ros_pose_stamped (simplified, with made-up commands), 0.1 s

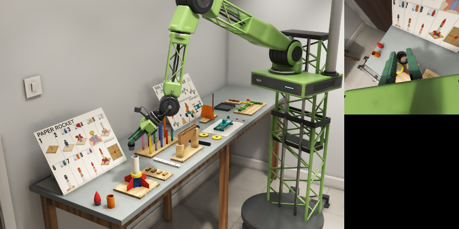R 992 -57 205, 69 -33 -65, -44 -90 0, 24. Base. Camera 1743 1394 874, -53 -78 -32, -82 57 -3
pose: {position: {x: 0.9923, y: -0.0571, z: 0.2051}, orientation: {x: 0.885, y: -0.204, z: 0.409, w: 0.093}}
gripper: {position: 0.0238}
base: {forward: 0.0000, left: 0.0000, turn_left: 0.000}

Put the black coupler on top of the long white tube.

pose: {position: {x: 1.0012, y: -0.0178, z: 0.2141}, orientation: {x: 0.887, y: -0.192, z: 0.410, w: 0.087}}
gripper: {position: 0.0201}
base: {forward: 0.0001, left: 0.0000, turn_left: 0.000}
